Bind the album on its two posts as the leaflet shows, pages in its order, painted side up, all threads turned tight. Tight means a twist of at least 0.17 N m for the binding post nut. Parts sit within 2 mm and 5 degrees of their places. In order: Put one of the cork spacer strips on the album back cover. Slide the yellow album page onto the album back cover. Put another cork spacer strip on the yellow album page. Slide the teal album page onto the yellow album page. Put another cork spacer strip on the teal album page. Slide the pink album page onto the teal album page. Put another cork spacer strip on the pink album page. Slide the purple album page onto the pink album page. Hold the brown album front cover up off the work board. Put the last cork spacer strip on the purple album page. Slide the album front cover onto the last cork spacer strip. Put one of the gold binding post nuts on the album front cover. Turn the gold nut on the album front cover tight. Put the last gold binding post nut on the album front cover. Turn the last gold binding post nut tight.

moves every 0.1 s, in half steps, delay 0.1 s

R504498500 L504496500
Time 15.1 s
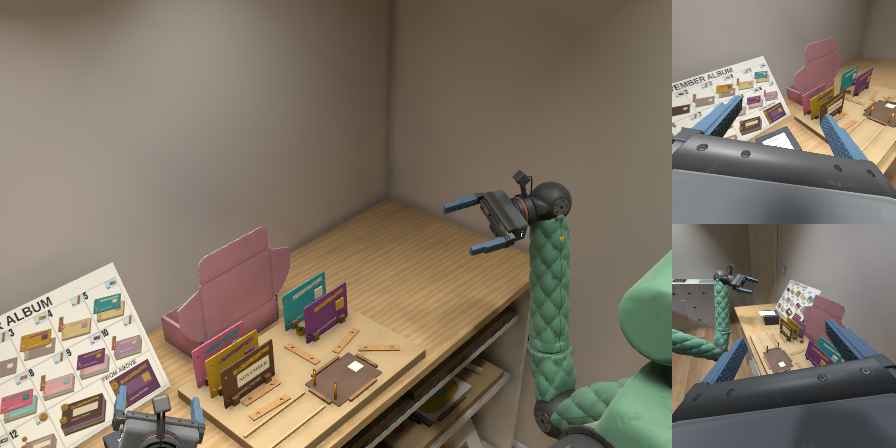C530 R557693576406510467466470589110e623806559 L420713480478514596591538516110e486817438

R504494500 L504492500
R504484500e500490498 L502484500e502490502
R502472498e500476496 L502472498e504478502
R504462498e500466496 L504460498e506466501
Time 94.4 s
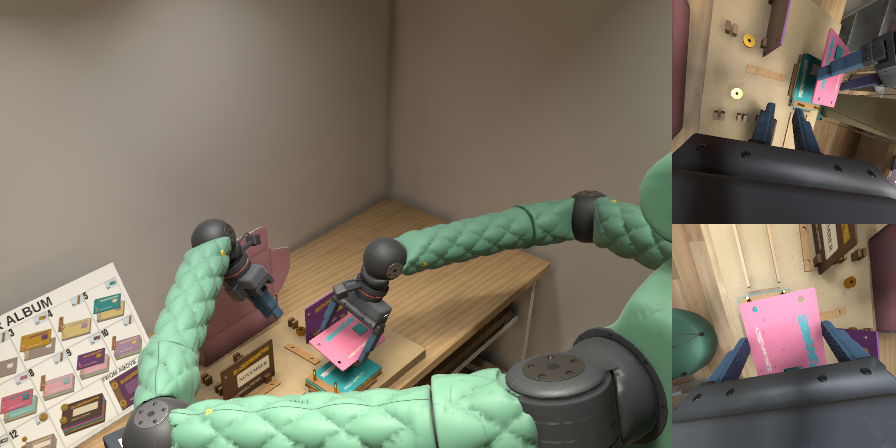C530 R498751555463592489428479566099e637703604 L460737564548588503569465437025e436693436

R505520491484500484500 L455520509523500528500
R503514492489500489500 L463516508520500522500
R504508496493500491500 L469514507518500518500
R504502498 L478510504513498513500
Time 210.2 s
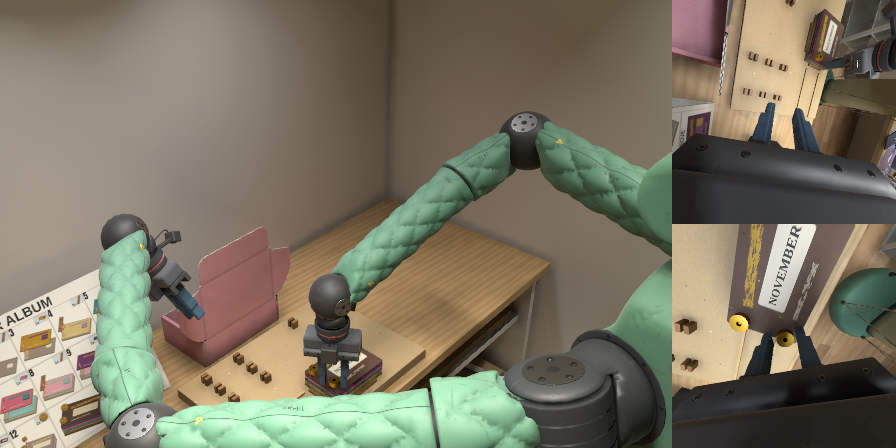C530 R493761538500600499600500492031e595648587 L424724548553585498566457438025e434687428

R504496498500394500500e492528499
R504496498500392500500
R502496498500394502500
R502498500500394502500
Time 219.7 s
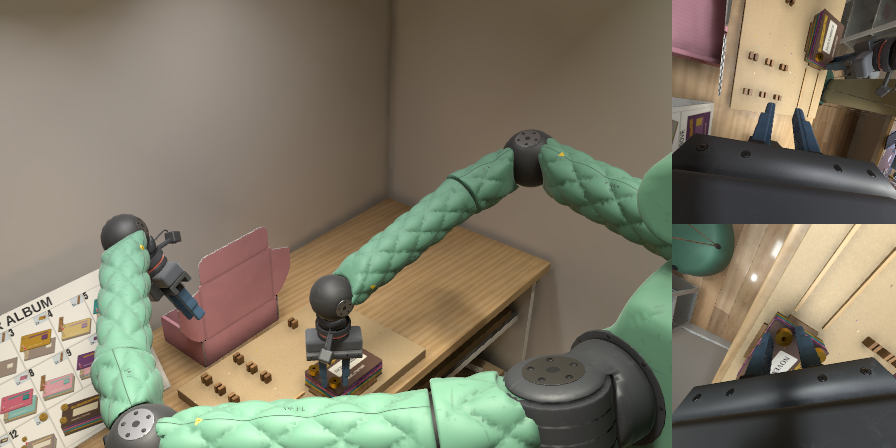C530 R493761537500600500403500474031e598660591 L424724548553585498566457438025e434687428

R502498498500394500500
R504498498500394500500
R504496500500394500500e494516497
R504496500500392500500
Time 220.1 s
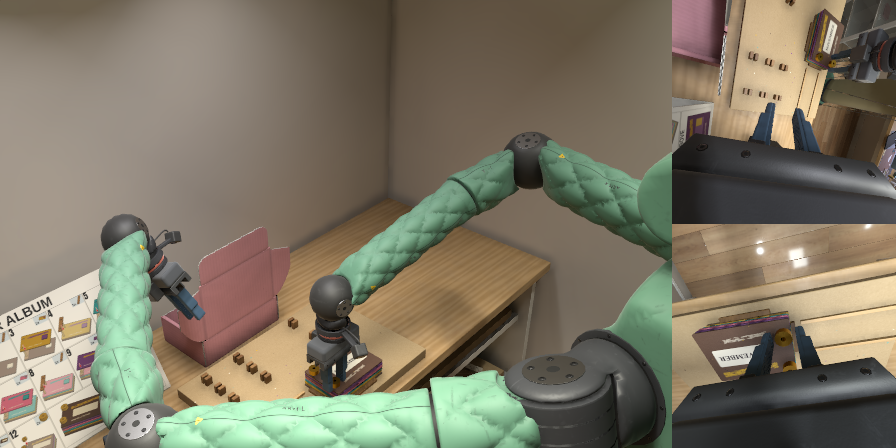C530 R493761537500600500452500412031e599661592 L424724548553585498566457438025e434686428

R502496500500396500500
R502498500500410500500
R502496500500432502500
R502496500500464502500
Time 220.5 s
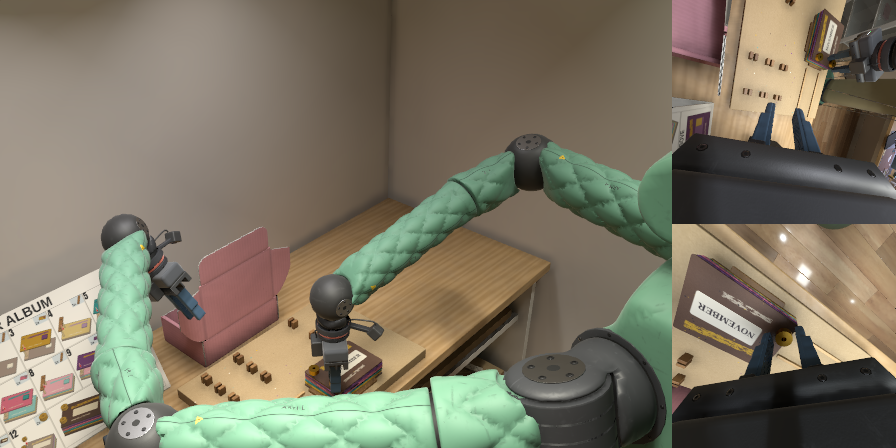C530 R493761537500600500516500401031e599662592 L424724548553585498566457438025e434686428

R504496500500488500500
hold
R502496500502500500468
hold
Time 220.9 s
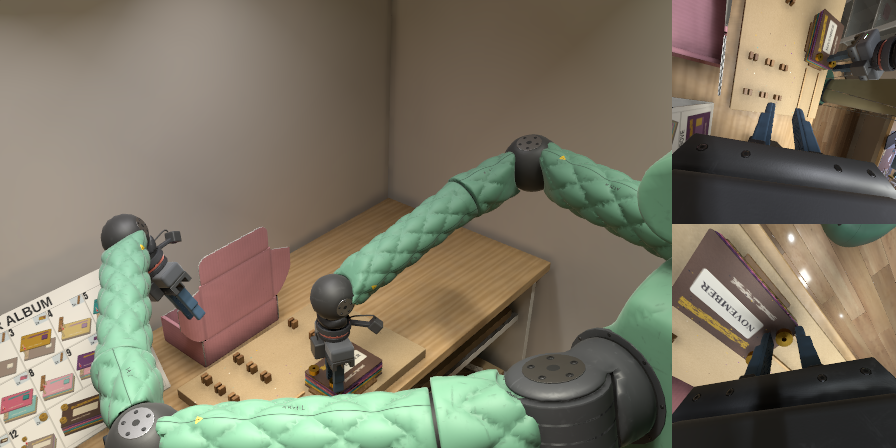C530 R493761537500600499532499405031e600663592 L424724548553585498566457438025e434686428

hold
hold
hold
hold
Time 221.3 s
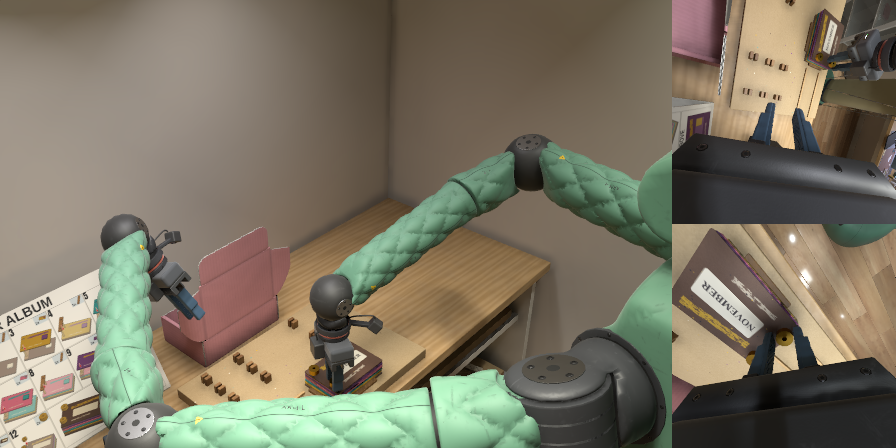C530 R493761538500600500532500405022e599662592 L424724548553585498566457438025e434686428

hold
hold
R504498498500528500500e489506493
R504498498500558500500
R504498498500582500500
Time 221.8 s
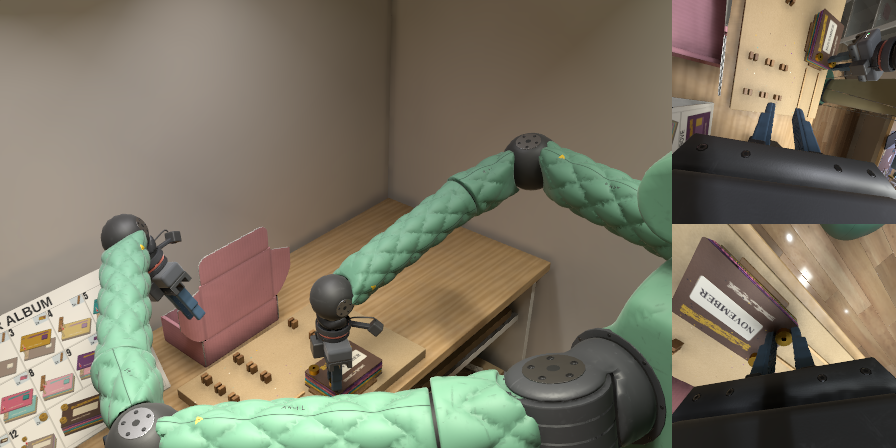C530 R493761538500600500511500401022e599661592 L424724548553585498566457438025e434686428

R504498498500598500500
R504498500500606502500e489504493
R504498500500608502500
R504498500500608500500
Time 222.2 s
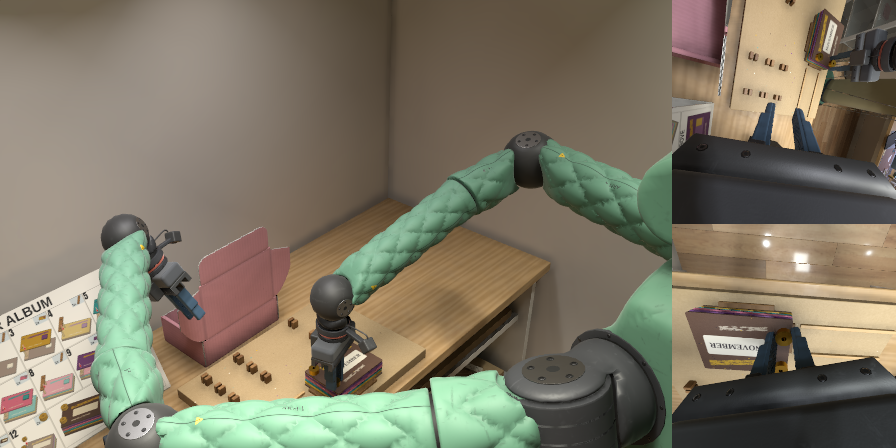C530 R493761538500600500447500415022e599660592 L424724548553585498566457438025e434687428

R502498498498608500500
R502498498498610500500e489504493
R502498498500608500500
R502498498500606500500
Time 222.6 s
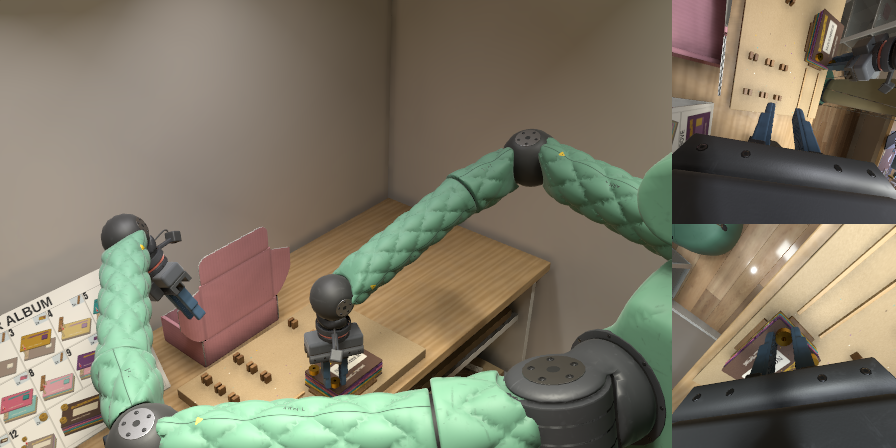C530 R493761538500600500400500490022e598658591 L424724548553585498566458438025e434687428

R502498500500608502500
R502498500500608502500
R502498500500604500500
R502498500500606500500e487500491
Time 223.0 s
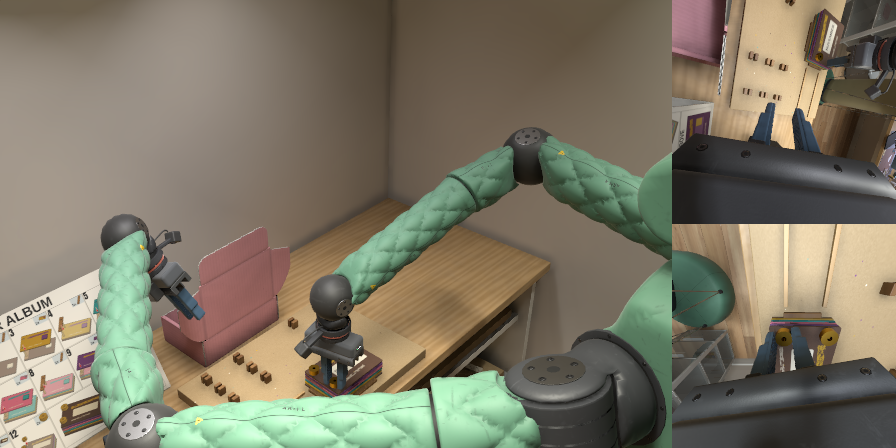C530 R493761537500600500419500558021e598658591 L424724548553585498566457438025e434687428

R502498500500608500500
R504498498500606500500
R504498498500608500500
R504498498500608500500
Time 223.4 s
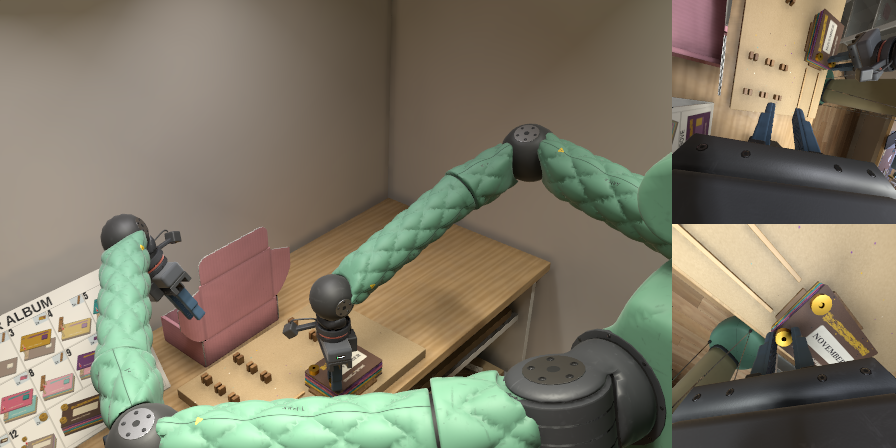C530 R493761537500600500486500599021e597656590 L424724548553585498566457438025e434687428

R504498500500608500500
R504498500500606500500e487500491
R504498500500604500500
R502498498500606500500
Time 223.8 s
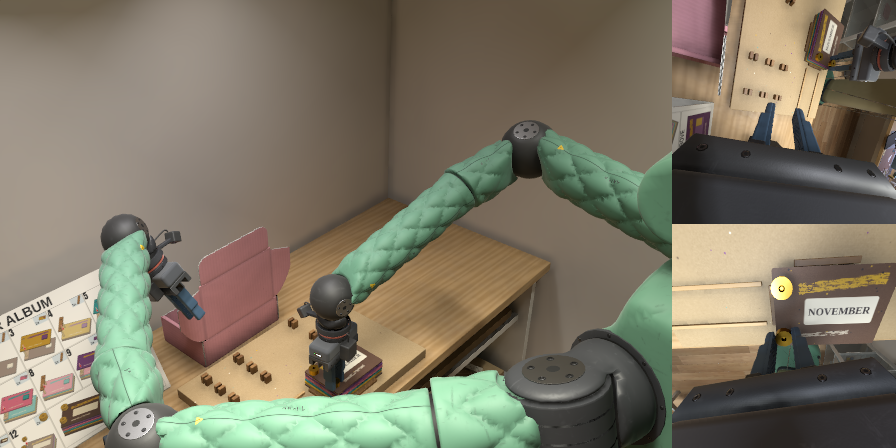C530 R493761537500600499563500578021e597654590 L424724548553585498566457438025e434687428

R502498500500606500500
R504498500500608500500
R504498500500608500500e483498488
R504498500500608500500
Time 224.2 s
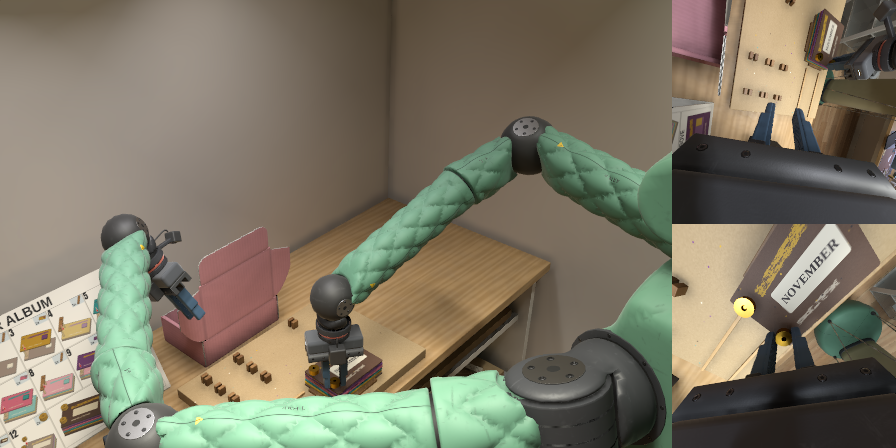C530 R493761537500600499600500508021e596651589 L424724548553585498566457438025e434687428

R502498500500606500500
R504498500500588500500
R504498500500568500510
R502498500500540500500
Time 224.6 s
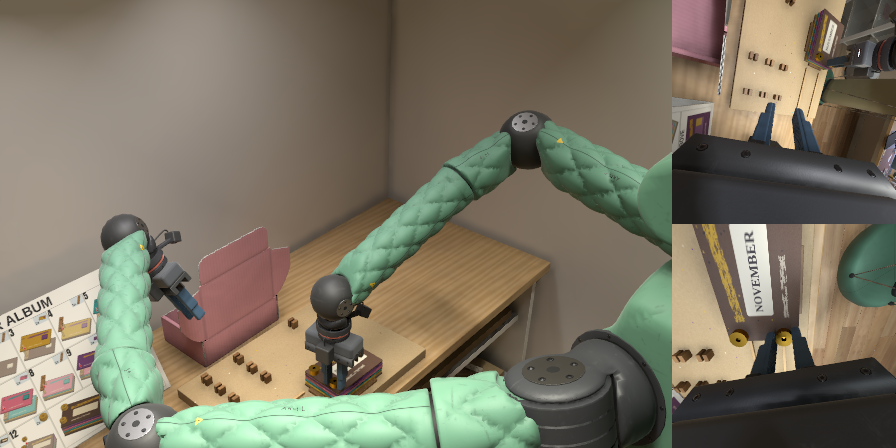C530 R493761537500600500577500436021e595647587 L424724548553585498566457438025e434687428

hold
hold
R504496498
hold
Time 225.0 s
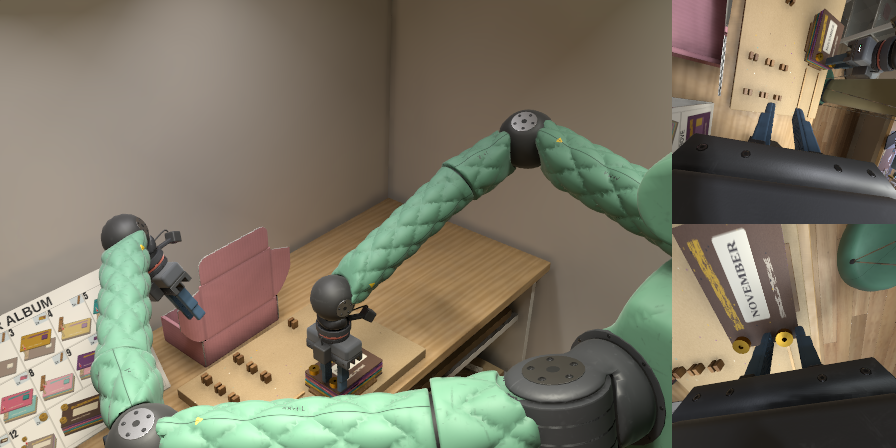C530 R493761537500600500573500432031e595647587 L424724548553585498566457438025e434687428

hold
hold
R502496500500474500500
R502496500500444500500e492518497
R502498500500418500500
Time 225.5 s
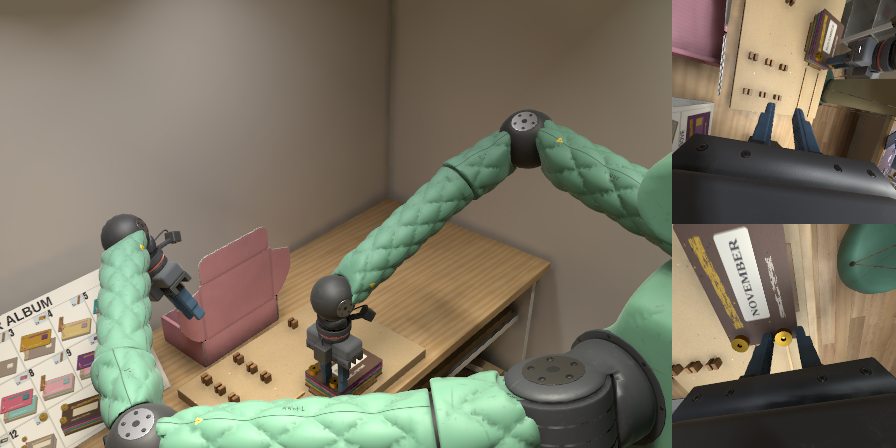C530 R493761537500600500578500438031e595647587 L424724548553585498566458438025e434687428

R502498498500402500500
R504498500500394500500
R504496500502394500500
R504496498500394500500
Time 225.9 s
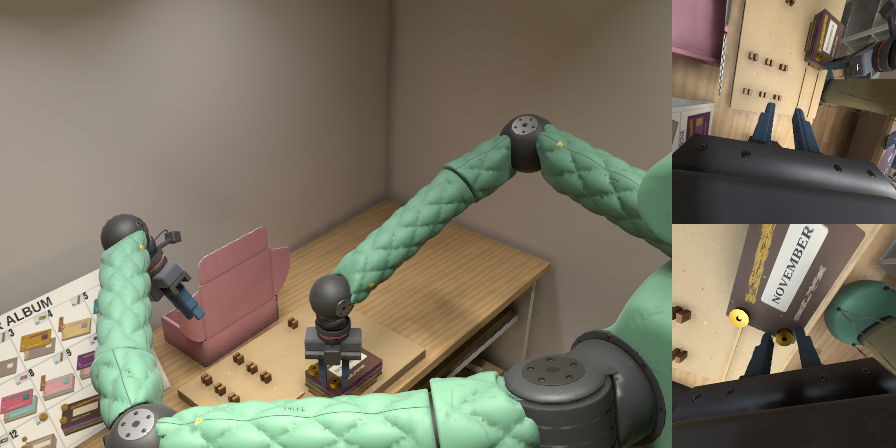C530 R493761538500600499600500504031e596650588 L424724548553585498566457438025e434687428

R502496498500390500500
R502498500500392502500e494522499
R504498500500394502500
R504496500500394500500
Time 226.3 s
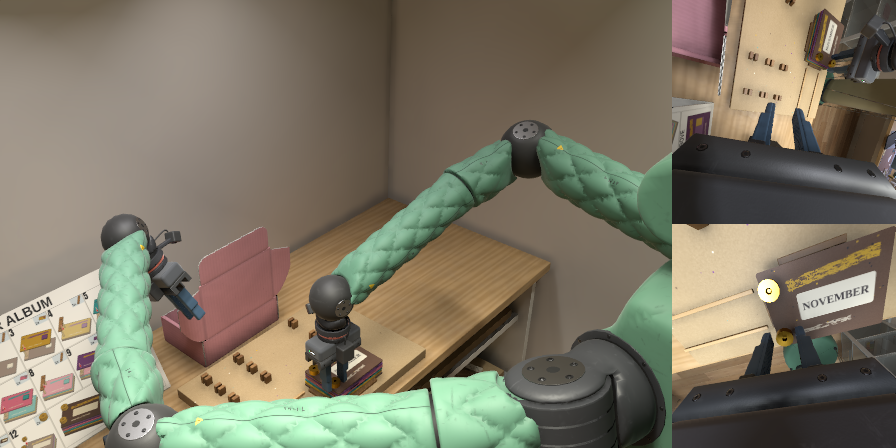C530 R493761537500600500566500575031e596653589 L424724548553585498566457438025e434687428

R504498500500392500500
R502496500500392500500
R502496500500392500500
R502498500500396500500e489520495
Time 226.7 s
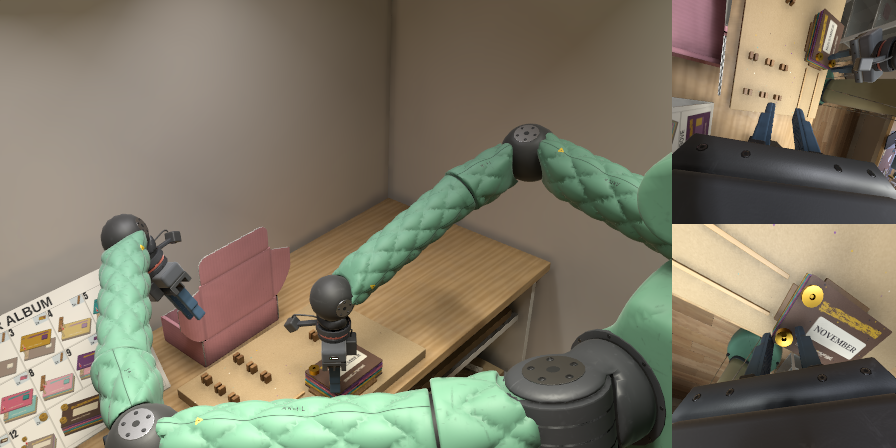C530 R493761537501600500490500599031e597656590 L424724548553585498566457438025e434687428

R502498500500394500500
R502496498500390502500
R504498498500394500500
R504496500500394500500
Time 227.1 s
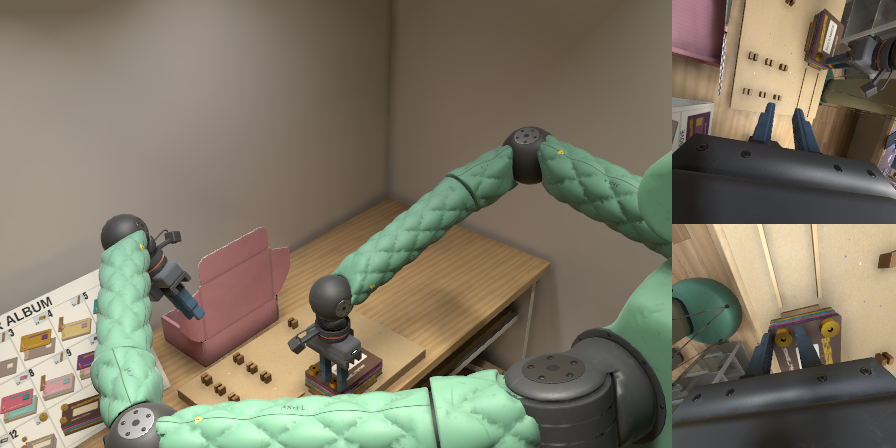C530 R493761537500600500415500553031e598659591 L424724548553585498566457438025e434686428

R502496500500394500500
R502498500500394500500e491514495
R502498498500394500500
R502496498500394500500
